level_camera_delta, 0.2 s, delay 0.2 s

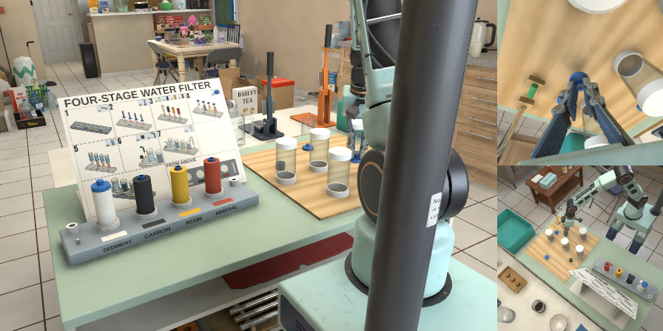R 286 402 1025, 6 96 26, -97 0 25, 12. Base. Camera 483, -1 39 92, 100 2 0

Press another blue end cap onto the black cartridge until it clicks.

R431439469499482500488 B500500500
